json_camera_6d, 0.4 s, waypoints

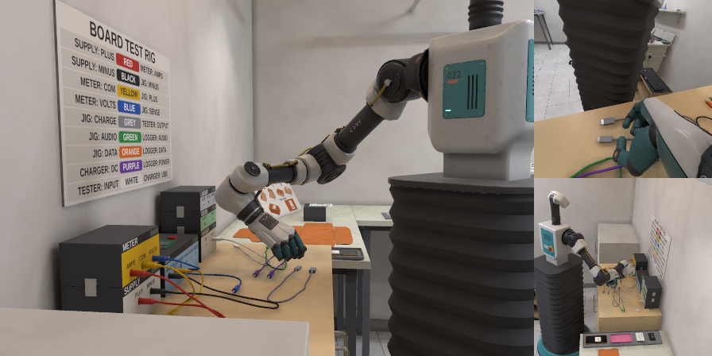R 63 201 1124, 34 85 40, 70 5 -71, 6, tips 17 32 106, 18 63 108, 7 44 74, -10 40 66, -22 39 59. Base. Camera 1198, -1 -100 -8
{"arm": {"position": [0.063, 0.201, 1.124], "rotation": [0.622, -0.527, 0.579, 0.703, 0.051, -0.709], "gripper": 0.006, "thumb": [0.017, 0.032, 0.106], "index": [0.018, 0.063, 0.108], "middle": [0.007, 0.044, 0.074], "ring": [-0.010, 0.040, 0.066], "little": [-0.022, 0.039, 0.059]}, "base": [0.000, 0.000, 0.000]}

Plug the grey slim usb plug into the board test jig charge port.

{"arm": {"position": [0.063, 0.204, 1.130], "rotation": [0.586, -0.494, 0.643, 0.757, 0.048, -0.652], "gripper": 0.007, "thumb": [0.017, 0.032, 0.106], "index": [0.018, 0.063, 0.108], "middle": [0.006, 0.044, 0.074], "ring": [-0.010, 0.040, 0.065], "little": [-0.021, 0.039, 0.059]}, "base": [0.000, 0.000, 0.001]}
